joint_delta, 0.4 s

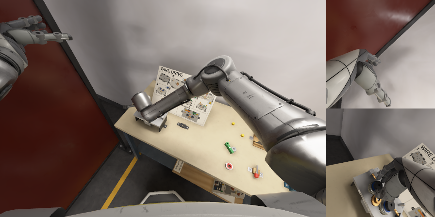R joints 81 15 -112 87 37 -63 119, 643 89 128, 0 -1 -100, 100 -2 0, 29, tips 15 28 134, 26 73 135, 7 73 135, -11 43 69. L joints 24 73 12 144 -147 77 -41, 552 292 634, 83 -56 -10, -56 -82 -7, 104, tips 9 10 133, 25 -112 135, 6 -113 135, -11 -113 131. Torso joints 889. Base. Camera 131 0 781, 62 -4 -78, -5 -100 0

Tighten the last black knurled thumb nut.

R497498499496498502500490t501505500i500495500m500495500r500500502 B500500500
